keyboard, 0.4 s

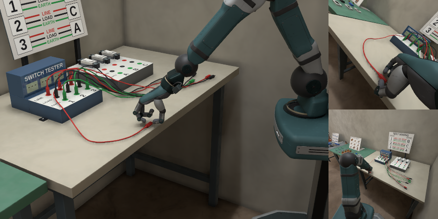R -54 655 1274, -5 98 -18, -97 0 26, 12, tips 17 27 106, 17 66 107, 7 44 74. Base. Camera 667, 0 43 90, 100 1 0

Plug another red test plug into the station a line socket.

> a5 f18 w1 x6 thumb 0 3 0 index 1 -6 0
